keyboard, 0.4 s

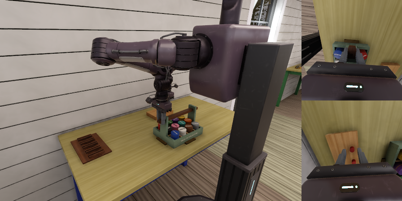R 116 505 1163, 0 100 0, 60 0 -80, 36. L 55 440 807, 0 100 0, -60 0 80, 23. Base. Camera 575, 0 37 93, 100 0 0

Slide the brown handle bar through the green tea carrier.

R> a1 f19 s2 e1 l1 L> z13
